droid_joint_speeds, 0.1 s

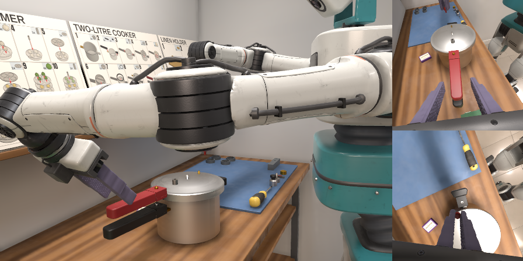R joints 103 37 -93 107 102 -92 25, 423 -138 209, -1 -1 -100, -71 70 0, 12. L joints 85 41 -88 58 -48 90 -94, 526 193 178, -24 -66 -71, -94 34 0, 60. Torso joints 372. Base. Camera 194 789 412, 26 -95 -16, -97 -26 -3

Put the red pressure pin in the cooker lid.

[-0.03, -0.87, 0.01, -0.78, 0.03, 0.02, 0.02, 1.00, 0.01, -0.01, 0.00, -0.01, 0.00, 0.01, 0.00, 0.53, -0.005, 0.000, 0.000, 0.00]
